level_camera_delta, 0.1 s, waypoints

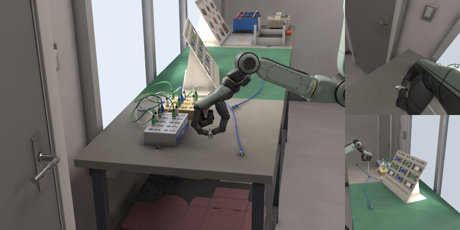R 95 625 1468, -2 95 -30, -100 -1 3, 0, tips 22 41 128, 24 67 131, 8 54 76, -14 51 68. Base. Camera 673, -1 35 94, 100 4 0

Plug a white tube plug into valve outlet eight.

R470467538535479502501t502513494i503487493m500499501r500499501 B500500499
